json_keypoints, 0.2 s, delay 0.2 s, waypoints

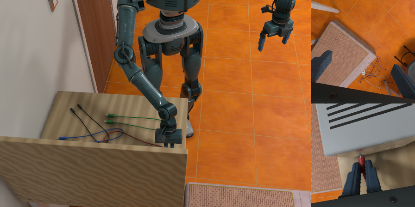R 665 -287 868, 43 -13 -90, -44 -89 -9, 11. L 478 266 1159, 0 0 -100, 0 100 0, 110. Base. Camera 1384 -591 2162, -60 21 -77, 36 93 -2
{"right": {"points": [613.9, -271.9, 976.0, 671.9, -273.1, 869.8, 658.3, -300.7, 867.2]}, "left": {"points": [477.9, 266.0, 1279.3, 478.0, 330.9, 1159.2, 478.2, 200.9, 1159.3]}, "base": [0.0, 0.0, 0.000]}

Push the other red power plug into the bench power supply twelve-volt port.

{"right": {"points": [623.0, -276.5, 975.5, 679.5, -282.8, 869.4, 670.7, -300.7, 867.7]}, "left": {"points": [479.1, 265.8, 1278.8, 479.0, 330.7, 1158.8, 479.2, 200.7, 1158.8]}, "base": [0.1, 0.1, 0.000]}
